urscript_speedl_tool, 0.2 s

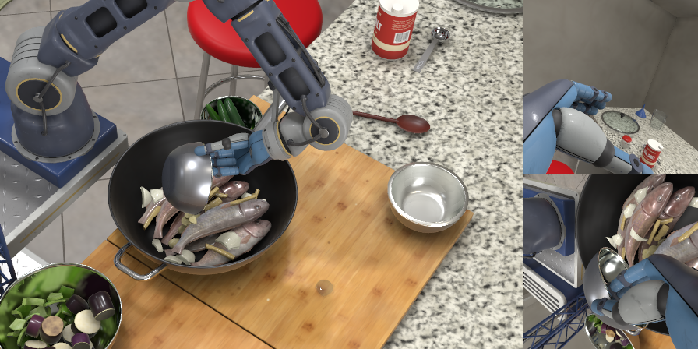R -49 1078 932, -98 -8 -21, -13 96 26, 0, tips 14 35 104, 16 45 105, 5 42 105, -10 42 101. L -258 820 1543, 80 32 -51, -58 19 -79, 81, tips 13 10 103, 18 -89 104, 3 -89 105, -11 -90 102. Camera 1307, 4 77 64, 100 -5 0

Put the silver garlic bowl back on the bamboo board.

speedl(in_tool([-0.001, -0.033, 0.058, -0.45, -0.10, -0.05]), a=5) # right
rq_move(254) # right
set_thumb([0.000, 0.000, 0.000]) # right
set_index([0.000, 0.000, 0.000]) # right
set_middle([0.000, 0.000, 0.000]) # right
set_ring([0.000, 0.000, 0.000]) # right
speedl(in_tool([0.001, 0.002, -0.001, 0.00, 0.00, 0.00]), a=5) # left
rq_move(0) # left
set_thumb([0.000, 0.000, 0.000]) # left
set_index([0.000, 0.000, 0.000]) # left
set_middle([0.000, 0.000, 0.000]) # left
set_ring([0.000, 0.000, 0.000]) # left
